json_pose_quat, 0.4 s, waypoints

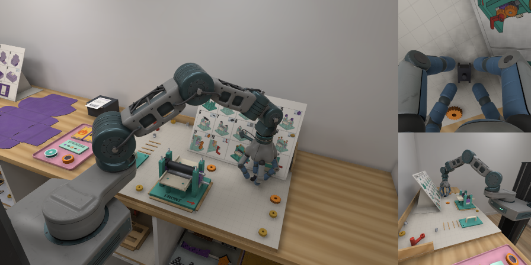R 556 -364 43, 0 0 -100, 34 -94 0, 46, tips 0 -33 157, 32 0 157, 0 32 157, -32 0 157. Base. Camera -269 -471 711, 78 33 -52, 42 -91 5
{"arm": {"position": [0.556, -0.364, 0.043], "rotation": [0.002, 0.985, 0.171, 0.000], "gripper": 0.046, "thumb": [0.000, -0.033, 0.157], "index": [0.032, 0.000, 0.157], "middle": [0.000, 0.032, 0.157], "ring": [-0.032, 0.000, 0.157]}, "base": [0.000, 0.000, 0.000]}

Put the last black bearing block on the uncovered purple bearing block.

{"arm": {"position": [0.556, -0.364, 0.035], "thumb": [0.000, -0.032, 0.158], "index": [0.032, 0.000, 0.158], "middle": [0.000, 0.032, 0.158], "ring": [-0.032, 0.000, 0.158]}}
